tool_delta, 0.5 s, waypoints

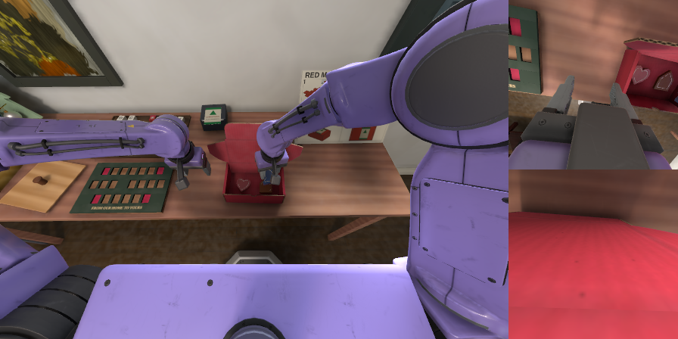R 53 531 314, 0 100 6, 97 -1 23, 39. L -191 483 296, 0 98 18, 100 0 0, 66. Base. Head 0 58. Camera 1363, 0 85 53, 100 0 0

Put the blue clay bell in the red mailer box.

R501486563501501500495 L500501500 B500500500 E499500
